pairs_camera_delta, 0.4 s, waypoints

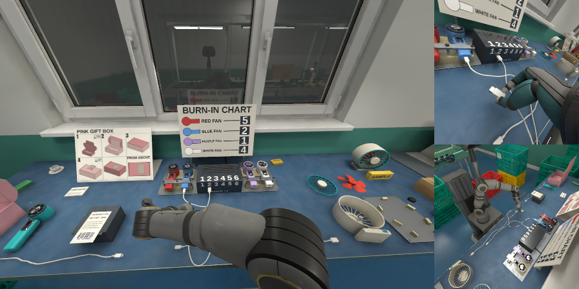R -129 273 554, -20 65 73, 81 -30 50, 5, tips 13 26 104, 13 50 105, 5 38 53. Base. Camera 617, 0 -85 -53

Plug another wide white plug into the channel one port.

position x=+63 y=-10 z=+58 rotation rx=+0.1 ry=+26.1 rz=+16.0 grip=-5 thumb thumb_x=+0 thumb_y=+9 thumb_z=-3 index index_x=+1 index_y=-9 index_z=-3 middle middle_x=+0 middle_y=+0 middle_z=+0 | base forward=+0 left=+0 turn_left=+0.0
